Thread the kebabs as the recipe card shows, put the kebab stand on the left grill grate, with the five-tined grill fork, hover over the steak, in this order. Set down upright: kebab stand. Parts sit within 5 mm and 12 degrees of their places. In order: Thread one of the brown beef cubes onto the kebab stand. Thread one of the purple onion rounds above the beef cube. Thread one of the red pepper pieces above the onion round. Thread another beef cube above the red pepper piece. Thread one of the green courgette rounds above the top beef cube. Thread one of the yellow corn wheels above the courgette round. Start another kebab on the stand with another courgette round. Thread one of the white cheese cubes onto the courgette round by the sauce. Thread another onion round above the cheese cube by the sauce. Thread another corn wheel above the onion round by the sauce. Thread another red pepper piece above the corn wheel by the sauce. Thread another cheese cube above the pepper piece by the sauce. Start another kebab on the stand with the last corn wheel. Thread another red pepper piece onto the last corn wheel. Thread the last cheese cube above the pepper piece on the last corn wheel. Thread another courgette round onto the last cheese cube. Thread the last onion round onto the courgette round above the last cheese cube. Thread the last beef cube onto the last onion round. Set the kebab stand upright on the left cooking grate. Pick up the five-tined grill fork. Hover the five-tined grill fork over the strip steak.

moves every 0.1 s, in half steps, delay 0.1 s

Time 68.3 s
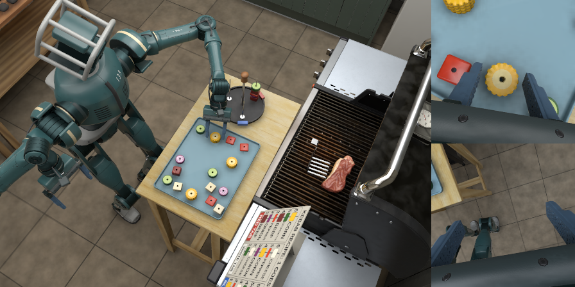C561 R390795371525596484445500417110e318789366 L497859457491583445401500516056e488807562

hold
hold
L500500500500500500495
hold
L500500500500500500495
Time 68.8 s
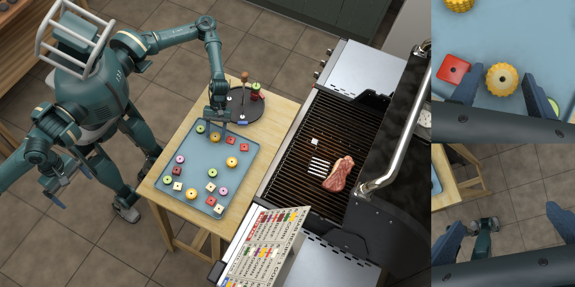C561 R390795371525596484445500417110e318789366 L497860457491583445401500516051e488808562

L500500500500500500495
L500500500500500500495
L500500500500500500495
L500500500500500500495
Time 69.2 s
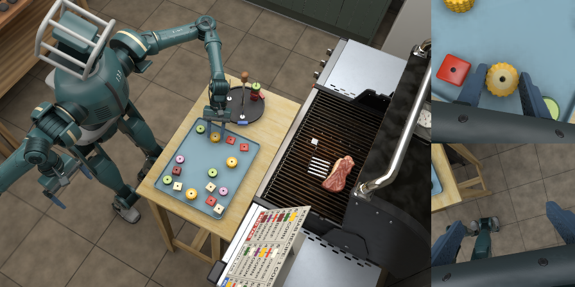C561 R390795371525596484445500417110e318789366 L497860457491583445401500516041e488808562

L500500500500500500495
hold
L500500500500500500495
L500496500
L500486500500500500504
L501472501e500484503
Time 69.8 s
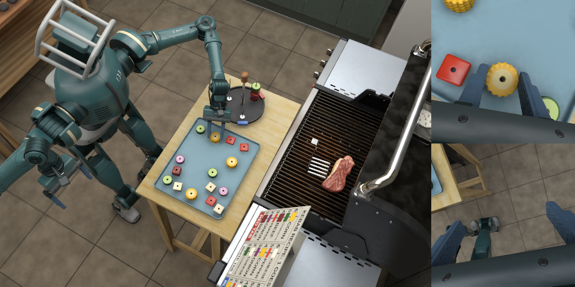C561 R390795371525596484445500417110e318789366 L497858457491583445401500516041e488807562

L504454501
L520444502500502500500
L544440503500504500500
L561438509500506500500
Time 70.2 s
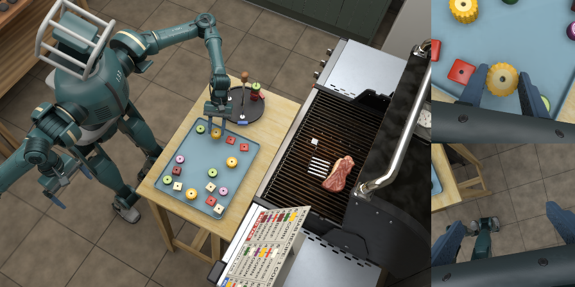C561 R390795371525596484445500417110e319789366 L502847458490583445402500517041e488803561

L570436514500508500500
L574436521500508500500
L571440527500508500500
L570442534499508499500
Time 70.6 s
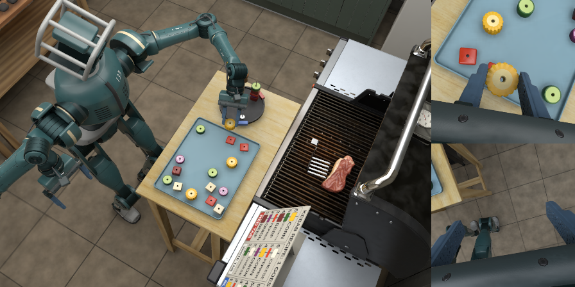C561 R390795371525596484445500417110e319789366 L518833462486583446403499524041e490800557

L570444542499508499500
L566450550500508500500
L563454558500508500500e503476486
L557460568500508500500
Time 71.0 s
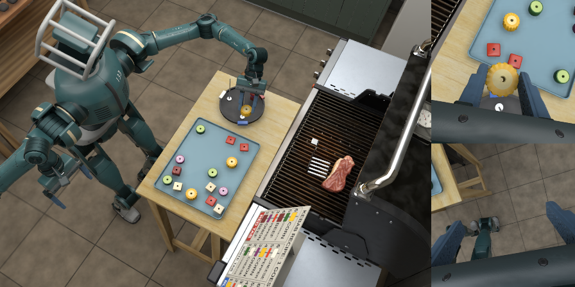C561 R390795371525595484445500417110e318789366 L533822472483582446405499530041e491796554

L550468578501508499500
L543476585501508499500
L534484591500508500500
L523494594501508501500
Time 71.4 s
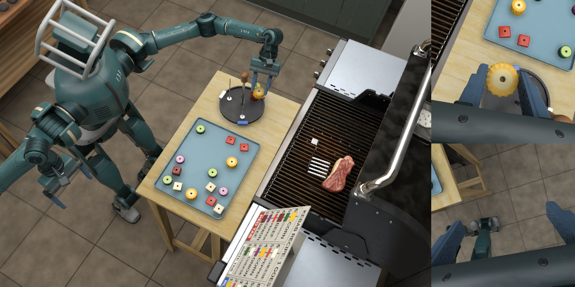C561 R390795371525596484445500417110e318789366 L543815491479582447407500536041e491793553

L513504596503508500500
L505510590501506499500
L499514579500504500500
L497516561500504500500
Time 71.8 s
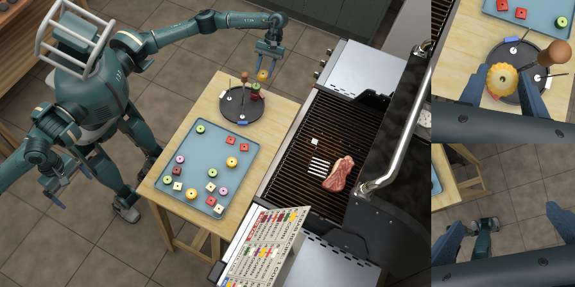C561 R390795371525596484445500417110e318789366 L545817511477582448408500540041e488794559

L495514543
L496508524
hold
L499500501
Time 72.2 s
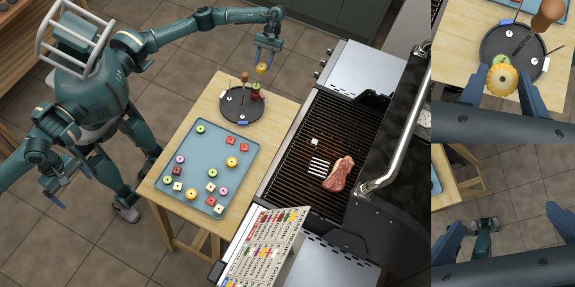C561 R390795371525596484445500417110e318789366 L545819517476582448409500541041e487795562

hold
hold
L493500482
L485500464
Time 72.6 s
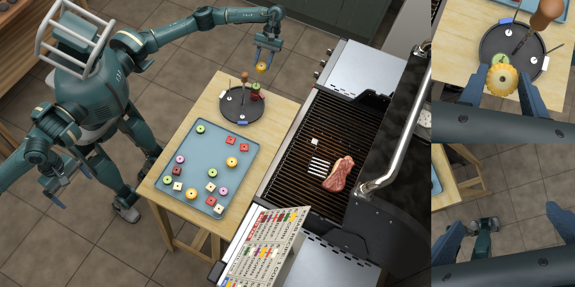C561 R390795371525596484445500417110e318789366 L543819514476583449409500541041e487795563

L484500459
L484502465
L490506476
L494512489
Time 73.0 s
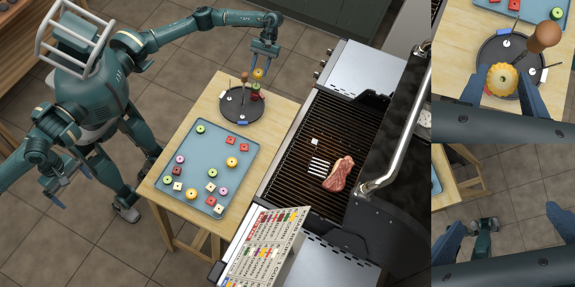C561 R390795371525596484445500417110e318789366 L540820508476583449409500541041e487796564

L499520496
L500526500
L500532500
L500536500
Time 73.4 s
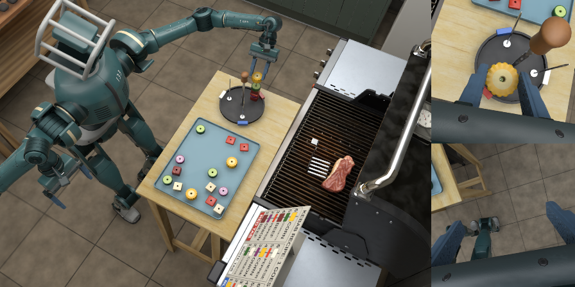C561 R390795371525596484445500417110e318789366 L540825508476582449409500541041e486798565

L500540500
L500540500
L500532500
L501520501
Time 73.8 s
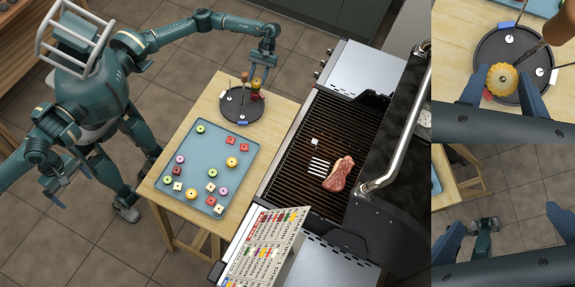C561 R390795371525596484445500417110e318789366 L540834508476582448409500542041e485801567

L501508501
hold
hold
L500502500501500501513
Le499494499
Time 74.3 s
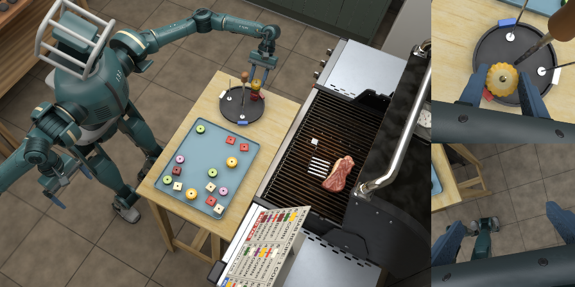C561 R390795371525596484445500417110e318789366 L540835508476582449409499542041e485802567

hold
L500498500
L501494504
L506484514
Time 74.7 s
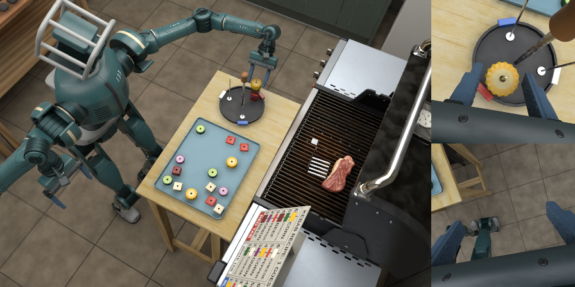C561 R390795371525596484445500417110e318789366 L540835508476583449409499542054e485801567

L508472527
L505462538
L482456539500496500500
L448452531500492500500
